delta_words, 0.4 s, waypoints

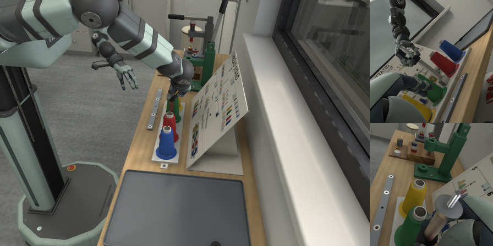R -15 512 789, -43 89 16, 56 12 82, 18, tips 12 25 103, 19 54 104, 5 57 104, -8 34 53. L -200 593 965, 34 87 -36, -61 49 62, 81, tips 13 11 103, 20 -89 104, 5 -89 105, -8 -34 56. Base. Camera 1430, 4 62 78, 100 -7 0

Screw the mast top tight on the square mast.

R up 1 away 1 cw 49 close 15t502512497i500495499m500490497r500500497 L away 1t500500500i500500500m500500500r500500500 B500500500
